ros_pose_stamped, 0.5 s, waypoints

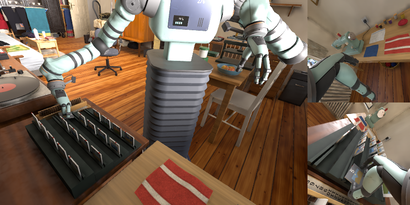R 239 -532 798, 9 -9 -99, 86 52 3, 28, tips 13 12 91, 13 69 91, 5 37 57. L 389 113 1060, 0 0 -100, -100 0 0, 81, tips 13 10 103, 18 -89 104, 3 -90 105. Base. Camera 807 -256 1217, -84 15 -52, 13 99 7
right_pose: {position: {x: 0.2393, y: -0.5317, z: 0.7983}, orientation: {x: 0.491, y: 0.869, z: -0.018, w: 0.061}}
right_gripper: {position: 0.0277}
right_thumb: {thumb_x: 0.0133, thumb_y: 0.0125, thumb_z: 0.0907}
right_index: {index_x: 0.0129, index_y: 0.0689, index_z: 0.0910}
right_middle: {middle_x: 0.0051, middle_y: 0.0367, middle_z: 0.0575}
left_pose: {position: {x: 0.3890, y: 0.1129, z: 1.0598}, orientation: {x: 0.707, y: -0.707, z: -0.001, w: 0.000}}
left_gripper: {position: 0.0806}
left_thumb: {thumb_x: 0.0127, thumb_y: 0.0103, thumb_z: 0.1033}
left_index: {index_x: 0.0178, index_y: -0.0891, index_z: 0.1043}
left_middle: {middle_x: 0.0035, middle_y: -0.0896, middle_z: 0.1052}
base: {forward: 0.0000, left: 0.0000, turn_left: 0.000}

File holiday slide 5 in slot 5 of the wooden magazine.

right_pose: {position: {x: 0.2395, y: -0.5315, z: 0.8173}, orientation: {x: 0.492, y: 0.869, z: -0.018, w: 0.062}}
right_gripper: {position: 0.0129}
right_thumb: {thumb_x: 0.0137, thumb_y: 0.0202, thumb_z: 0.0889}
right_index: {index_x: 0.0142, index_y: 0.0600, index_z: 0.0893}
right_middle: {middle_x: 0.0051, middle_y: 0.0367, middle_z: 0.0543}
left_pose: {position: {x: 0.3889, y: 0.1129, z: 1.0597}, orientation: {x: 0.707, y: -0.707, z: 0.000, w: 0.001}}
base: {forward: 0.0000, left: -0.0001, turn_left: 0.000}
